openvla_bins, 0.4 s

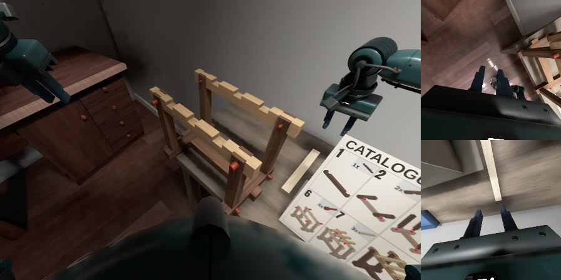R 370 -36 513, 17 65 74, -67 -47 57, 39. L -350 -98 393, 1 45 89, 100 0 0, 26. Base. Head 0 48. Camera 1353, 0 -67 -74

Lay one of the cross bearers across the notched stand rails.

115 183 176 98 85 165 91 128 128 128 128 128 128 62 128 128 128 128 128
